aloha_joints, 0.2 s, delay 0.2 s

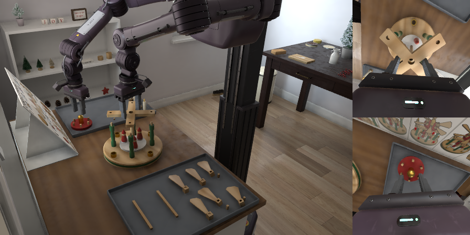R joints 77 33 -116 53 -56 10 -89, 569 -323 84, 0 0 -100, 41 -91 0, 40. L joints 90 5 -113 83 -67 2 94, 454 -21 184, -1 -1 -100, 96 26 -1, 61. Torso joints 909. Base. Camera 884 911 747, -49 -71 -50, -83 56 2
[1.563, 0.094, -1.970, 1.455, -1.164, 0.040, 1.639, 0.56, 1.338, 0.569, -2.021, 0.919, -0.983, 0.169, -1.549, 0.36, 0.909, 0.000, 0.000, 0.000]

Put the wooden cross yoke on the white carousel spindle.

[1.546, 0.089, -1.981, 1.441, -1.147, 0.027, 1.625, 0.47, 1.338, 0.569, -2.022, 0.919, -0.983, 0.169, -1.549, 0.36, 0.909, 0.000, 0.000, 0.000]
